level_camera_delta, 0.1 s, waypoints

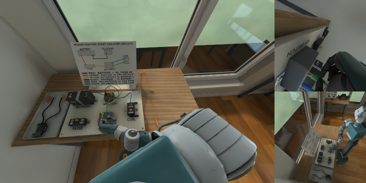R -190 552 167, -37 27 89, -91 8 -41, 0, tips 18 36 107, 19 56 108, 7 45 64, -10 43 57, -22 42 51. Base. Head -29 57. Camera 645, 0 84 54, 100 0 0

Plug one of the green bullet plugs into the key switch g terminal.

R500500499500500500501t500506497i501494497m500500500r500500500l500500500 B500500500 E501500
